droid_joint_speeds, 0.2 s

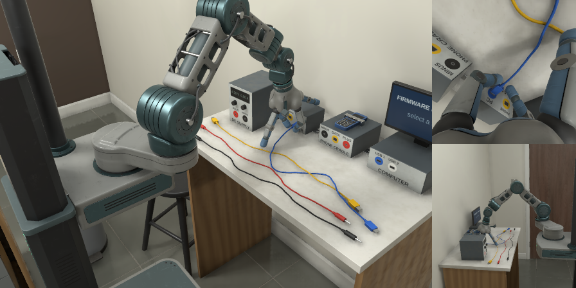R joints 62 -75 39 96 4 29 -80, 620 -55 43, 28 0 -96, -1 100 0, 16, tips 0 -17 158, 124 0 138, 0 18 157, -124 0 138. Torso joints 582. Base. Camera -217 -859 701, 47 71 -53, 81 -58 -5

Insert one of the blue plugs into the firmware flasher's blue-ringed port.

[0.00, 0.00, 0.00, 0.00, 0.00, 0.00, 0.00, 0.96, 0.000, 0.016, 0.000, 0.000, 0.000, 0.000, 0.000, -0.016, 0.000, 0.000, 0.000, 0.000, 0.000, 0.000, 0.000, 0.00]
